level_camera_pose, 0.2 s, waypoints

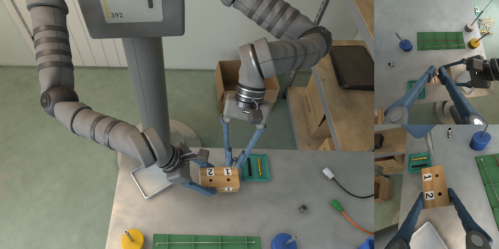R 63 782 336, 61 79 2, 3 0 -100, 59. L 118 643 326, -13 84 -53, -97 0 24, 7. Camera 819, 0 83 56, 100 0 0
R516696334561579502503500400059 L530661332487584447403500524007

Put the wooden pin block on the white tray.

R513688333561579507513499401045 L526661332487584447403500524000
